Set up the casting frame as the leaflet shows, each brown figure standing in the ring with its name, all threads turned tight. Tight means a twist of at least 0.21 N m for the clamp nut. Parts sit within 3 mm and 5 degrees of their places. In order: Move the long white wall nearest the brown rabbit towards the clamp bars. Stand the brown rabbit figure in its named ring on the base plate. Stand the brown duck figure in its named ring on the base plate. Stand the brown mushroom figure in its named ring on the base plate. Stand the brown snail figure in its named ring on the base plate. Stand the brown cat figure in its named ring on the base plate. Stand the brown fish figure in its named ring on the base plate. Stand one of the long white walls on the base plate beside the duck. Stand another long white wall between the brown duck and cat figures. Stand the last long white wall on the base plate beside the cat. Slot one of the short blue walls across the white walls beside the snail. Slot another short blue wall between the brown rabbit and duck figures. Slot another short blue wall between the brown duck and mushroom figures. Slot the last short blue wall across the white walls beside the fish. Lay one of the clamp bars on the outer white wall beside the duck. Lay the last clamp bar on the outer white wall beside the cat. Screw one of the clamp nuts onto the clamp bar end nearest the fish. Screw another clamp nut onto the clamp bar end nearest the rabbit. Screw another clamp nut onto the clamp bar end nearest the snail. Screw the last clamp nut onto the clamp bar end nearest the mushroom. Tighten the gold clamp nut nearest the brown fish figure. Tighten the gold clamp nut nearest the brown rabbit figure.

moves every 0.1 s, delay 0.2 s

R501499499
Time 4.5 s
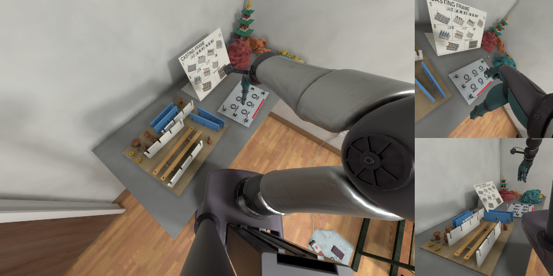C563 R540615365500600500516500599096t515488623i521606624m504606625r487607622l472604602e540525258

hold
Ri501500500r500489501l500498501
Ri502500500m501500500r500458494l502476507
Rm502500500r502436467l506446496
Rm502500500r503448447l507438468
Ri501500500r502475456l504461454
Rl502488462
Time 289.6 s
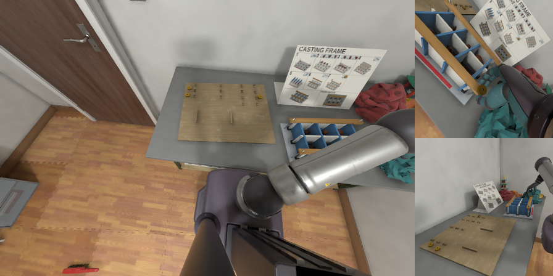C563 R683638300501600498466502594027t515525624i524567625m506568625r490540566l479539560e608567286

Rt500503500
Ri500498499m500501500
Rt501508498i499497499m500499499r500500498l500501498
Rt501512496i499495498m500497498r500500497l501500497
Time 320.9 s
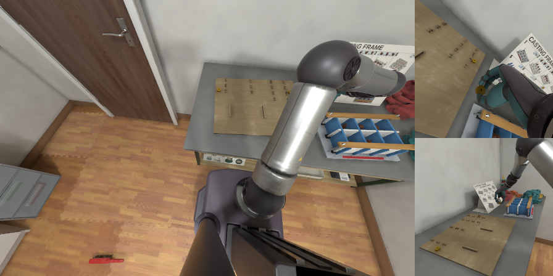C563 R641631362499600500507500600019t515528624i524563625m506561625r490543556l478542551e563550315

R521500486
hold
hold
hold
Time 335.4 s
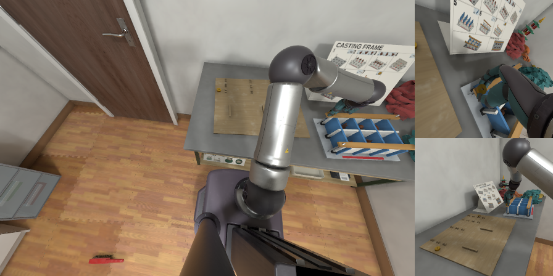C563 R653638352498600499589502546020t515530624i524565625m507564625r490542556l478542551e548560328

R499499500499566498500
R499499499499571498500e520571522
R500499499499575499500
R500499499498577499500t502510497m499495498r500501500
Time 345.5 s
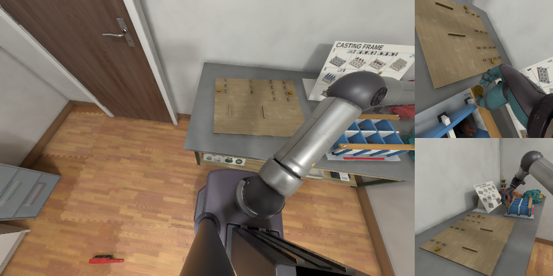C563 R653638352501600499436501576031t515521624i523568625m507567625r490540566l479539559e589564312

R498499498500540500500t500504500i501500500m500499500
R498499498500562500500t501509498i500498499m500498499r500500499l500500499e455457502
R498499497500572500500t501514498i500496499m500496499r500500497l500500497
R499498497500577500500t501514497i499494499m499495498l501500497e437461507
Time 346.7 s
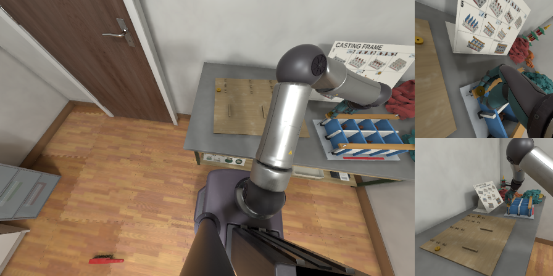C563 R654638351498600499584502555016t506528623i523560624m506557623r490540559l479540554e553555324

R496498508500562498500t509511498e472586541
R497499508499565498500r499501499l500501499e493584533
R498499508499569498500e515574524
R498500507499574499500r499502499e536559514
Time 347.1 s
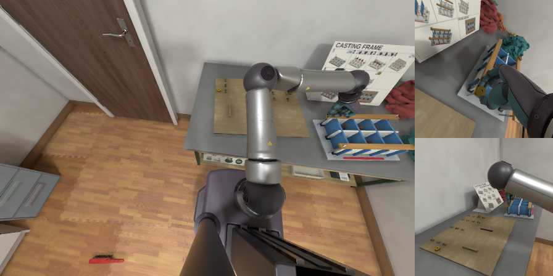C563 R654638350498600500600502492017t506528623i523561625m506559624r490541557l479541551e540576338

R499500507499577499500e556542504
R499500505499576499500t509507499i500496499m500496499e572525496
R500499505498560499500t503502500i500497499m500498499r500499500e566512491
R501499505498541500500t499498500i500499499m500499499e550505489
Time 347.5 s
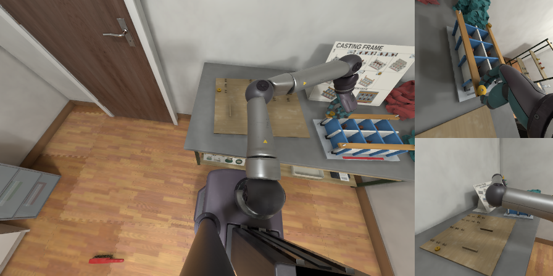C563 R653638351499600501564502424018t505530623i523563625m506562625r490542556l478542551e547596344

Rt497496500i499501500m500499499
R499500502500510501500t497493500i499503500m500500499
Rt503493501i499506500m500503499r500500503l500500502
Rt507495501i500507500m500504499r500499504l501498505
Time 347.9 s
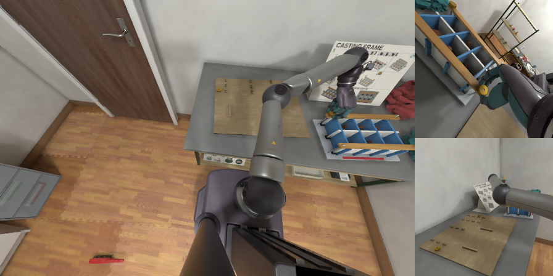C563 R653638352500600500525500403024t505528623i524565625m506568626r490541556l478542551e563599341

Rt508498501i500505500m500503499r500499507l500499503
Rt506500501i501501500l501498505
Rr500500504l500499504
Rt502500500m500499500r500500502
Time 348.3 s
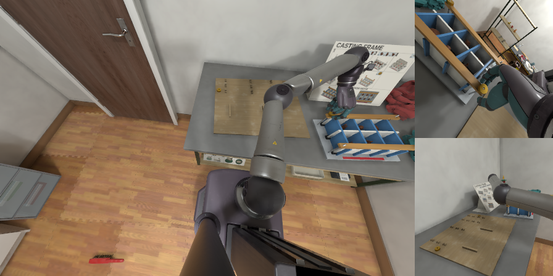C563 R653638352500600500523500403035t512522624i523572625m506572625r490540562l478540555e565599341

R500500498m500499501r500500502
Rl501500501
R500500498
Rr500500501
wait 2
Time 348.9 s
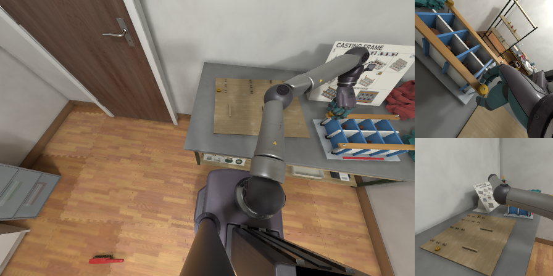C563 R653638352500600500523500403034t515522624i524571625m506571626r490540566l479539559e565599341

R500498498500476500500
R499497497500451500500e443495511
R498497497500431500500
R497497496500423499500e429475503
R498498496500424498500
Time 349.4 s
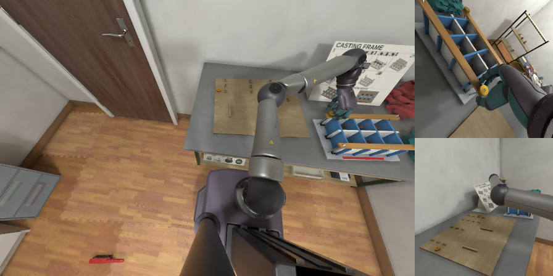C563 R653638352499600501549502413034t515522624i524571625m506571626r490540566l479539559e559599342

R499499497500427497500
R499499498500432497500e484430475
R499498499500436497500
R500497500500439498500
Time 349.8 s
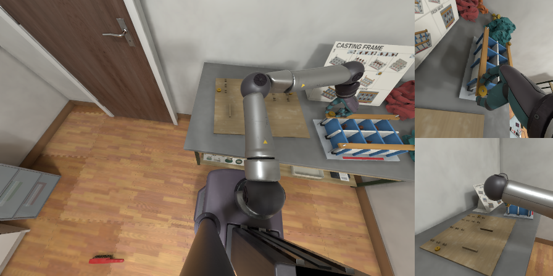C563 R653638351498600501597503477034t515522624i524571625m506571626r490540566l479539559e540587342

R501496500500440498500e539425451
R501495501501440498500e549438450
R501496500501436498500e557454453
R501496499502432499500e563472459
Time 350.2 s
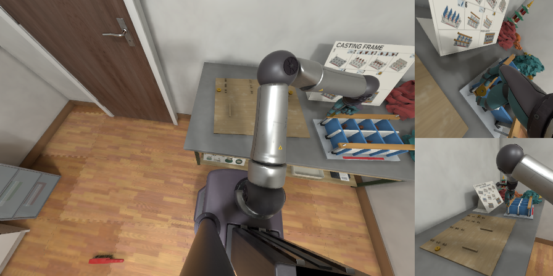C563 R653638352498600499591502542034t515522624i524571625m506571626r490540566l479539559e545563330

R501497499502427499500e568490467
R501498498503423499500
R500498497503420500500e571521482
R500498496503419501500t500502500i500498500m500497500
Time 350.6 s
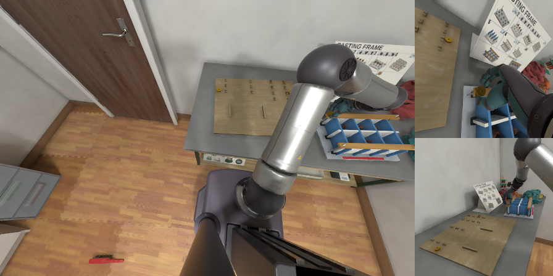C563 R653638352499600497539503592034t515522624i524571625m506571626r490540566l479539559e563552317

R500500497502418501500t500504500i500495500m500494500
R500501498502419501500t500504500e563554496
R500502498501439502500t500504500i500495500m500494500
R500501498501467502500t500504500i500495500
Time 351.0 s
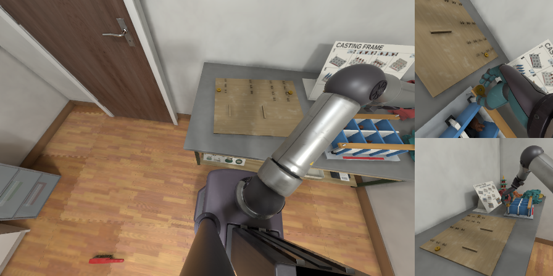C563 R653638352501600499455502589028t515525624i524568625m506568626r490540566l479539559e584560312

R499500498501505501500t500504500i499500500
R499499497501538500500t500504500e475472501
R499499497500561500500t501503499i499496499m500498499
R498499497500572500500t502506498i500493498m500496498r500500498l500500498
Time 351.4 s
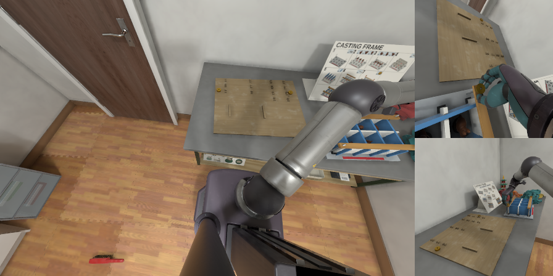C563 R653638352500600500429500571022t514528624i524568626m506563626r490540566l479539559e594570311

R498498498500577500500t502511497i499492498m500494497r500500497e438459505
R498497498500578500500t502512497m500495498l501500497
R498497499501579500500t503512497r500500497e429478515
R498496500501578499500t504512497r500500497l501501498e427493525
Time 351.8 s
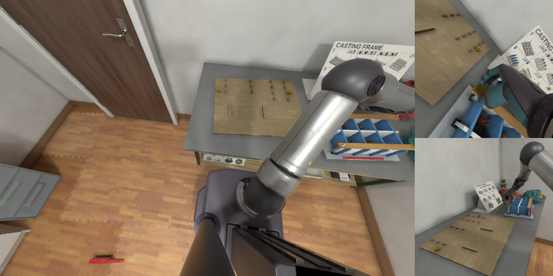C563 R654639352500600499497501600018t513529624i524564625m506560624r490540564l479539558e580557313

R498496502500574499500t505512497m500497499l500500498e427513536
R498495503500568498500i500496499r500500497l500500498e431531543
R498495504501563498500t506513497l500500498e437549548
R498495505501560497500e445564549
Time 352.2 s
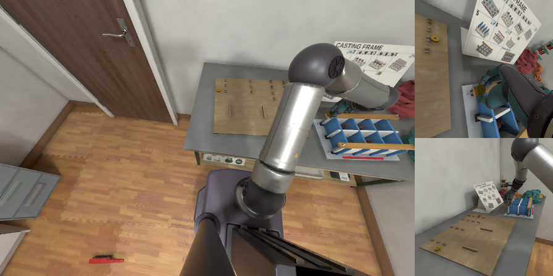C563 R654639351498600499571503570018t511529624i523563625m506560624r490540561l479540555e559553320

R498496505500560497500t507512497r500501497l500501498e456576547
R499497504500562498500e472584542
R500498501499565498500e491584534
R501499499499570498500t510513497m500493498r500501499l500501499
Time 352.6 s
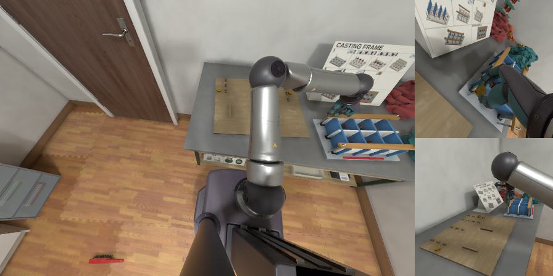C563 R653638351498600500599502512019t510528624i525563625m506562625r490540558l479540553e542569334

R501499497498575499500
R501500499499578499500t506513497i499495499m500491497r500501499l500501499e555545506
R501499500498578499500t504511497i499496499m500493497
R501499501498563499500t501504499i500498500m500497499
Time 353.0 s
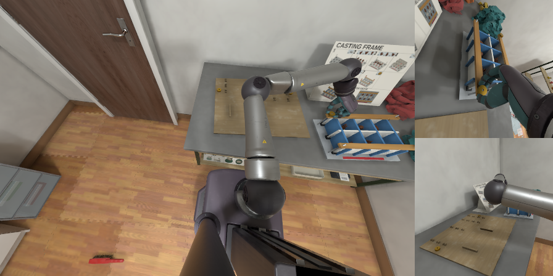C563 R653638351498600501581502441020t515528624i524563625m506564626r490541557l478541551e542592343

R500499501498543500500t500499500i500501500m500500499r500500501l500500501
R499499501499524500500t498495501i500504500m500502500
Rt499493500i500506500m500503499
Ri500507500m500506499r500499502l500499501
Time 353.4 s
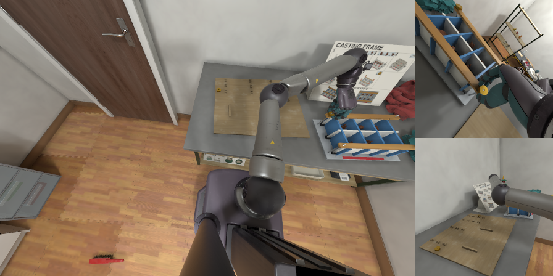C563 R653638351500600500529500404021t515528624i524563625m506567626r490542557l478542551e561599342

Rr500499504l501498505
Rl500499503
Rm499500500
R500499498500499500500i500501500m500499500r499501504l501499503
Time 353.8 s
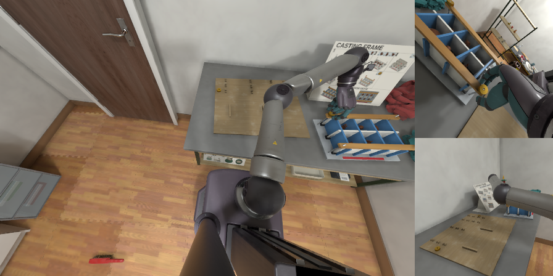C563 R653638352500600500523500403034t514522624i524570625m506573625r490541560l478540555e565599341

R499499498500480500500e476503507
R499497498500456500500
R498497498500435500500r500500502l500500502e429490510
R498497497500425499500
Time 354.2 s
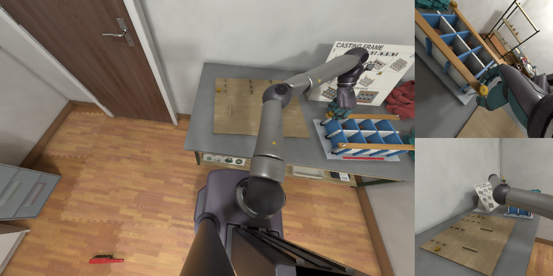C563 R653638352500600500532500405034t514522624i524571625m506572625r490541564l479539558e563599341

R498498496500424499500r500499501e441461495
R499499496499427498500e460446486
R499499497499431497500e481432477
R500498499500434497500
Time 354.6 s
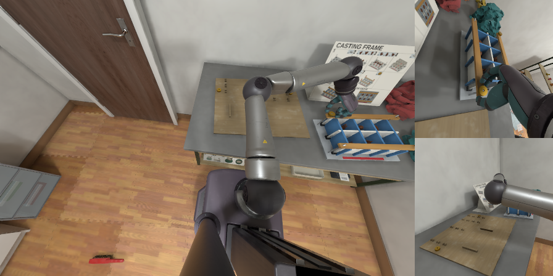C563 R653638352497600501589503455034t514522624i524571625m506572625r490541566l479539559e544593343

R500497500500437498500e521417457
R501496500500439498500
R501496500501440498500e548436450
R501496500502437498500e556452452
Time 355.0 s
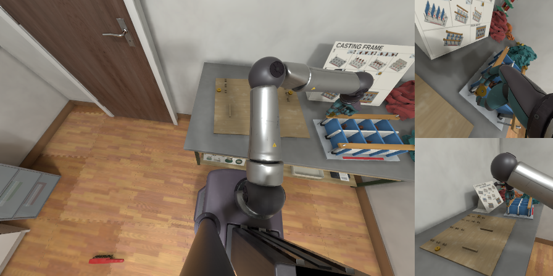C563 R653638352498600499597502525034t514522624i524571625m506572625r490540566l479539559e541570334

R501496499502433499500e562470459
R501497499502428499500e567488466
R501498497502423499500
R501498497503420500500e571520481
